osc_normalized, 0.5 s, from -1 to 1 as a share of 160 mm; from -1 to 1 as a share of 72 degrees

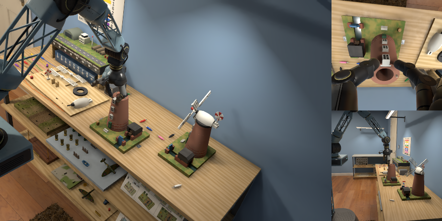R 688 -10 233, 13 8 -99, -2 100 7, 30, tips 0 -28 176, 30 122 159, 0 26 178, -30 121 160. Base. Camera -250 -865 1106, 70 41 -58, 60 -78 18

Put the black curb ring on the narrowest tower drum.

[0.000, 0.000, 0.066, 0.000, 0.000, 0.000, 0.60, 0.000, 0.000, 0.000, 0.000, 0.006, -0.007, 0.000, 0.000, 0.000, 0.000, 0.015, -0.009, 0.000, 0.000, 0.000]
